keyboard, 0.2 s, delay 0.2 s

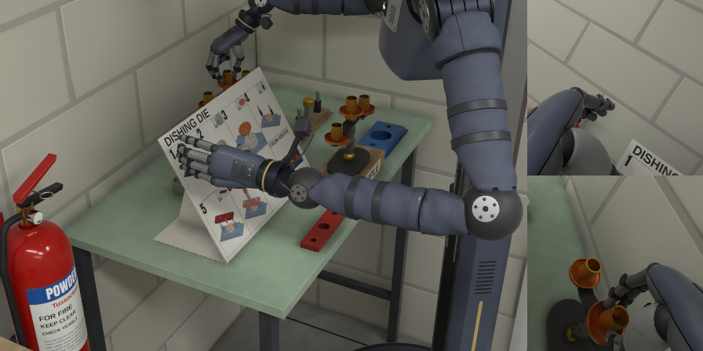R -111 823 1896, 0 100 0, -96 0 -29, 23, tips 7 27 123, 25 64 124, 6 68 125, -10 41 57, -22 41 52. L -107 686 1260, -42 18 89, 88 32 35, 96, tips 15 12 123, 21 -106 124, 4 -106 125, -13 -107 122, -28 -104 102. Base. Camera 989, -1 51 86, 100 2 0

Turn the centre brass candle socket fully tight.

R> r2 z8 thumb 5 -1 1 index -1 2 1 middle 0 1 0 ring 0 0 3 little 1 -2 3
